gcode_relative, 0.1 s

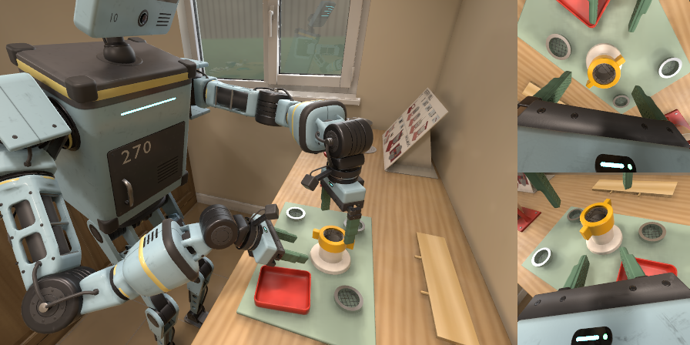R 554 -7 76, 60 59 -54, 70 -71 -1, 56. L 624 62 135, 1 1 -100, -66 75 0, 110. Base. Camera 707 -431 537, -44 75 -49, 87 50 -3

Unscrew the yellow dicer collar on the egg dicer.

T1 G91 G1 X9.7 Y9.8 Z-6.7
T2 G91 G1 X-0.9 Y-1.0 Z-9.8 A0.0 B0.0 C0.0 S90.6
